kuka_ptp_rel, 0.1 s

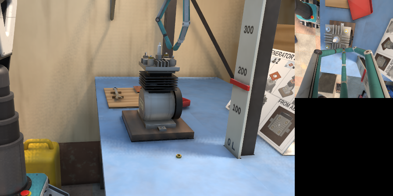R joints 102 41 -84 68 -85 104 -133, 627 -228 1040, -5 5 -100, 95 -30 -7, 9, tips 0 -11 198, 10 5 198, -9 5 199. Torso joints 310. Camera 443 -1052 1121, 13 95 -29, 99 -12 5

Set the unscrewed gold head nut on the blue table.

PTP_REL {A1 0.87, A2 0.00, A3 0.02, A4 -1.43, A5 0.00, A6 1.06, A7 1.92}
GRIP(0.0)
